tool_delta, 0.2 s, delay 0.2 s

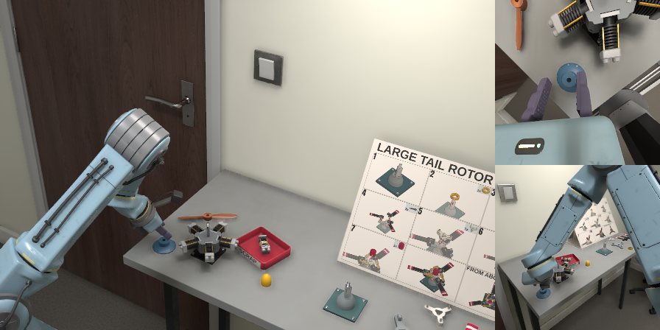R -183 1034 1276, 51 83 24, 44 0 -90, 42. Camera 1092, 1 54 84, 100 -2 0

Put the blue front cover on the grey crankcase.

R497500505500500500500
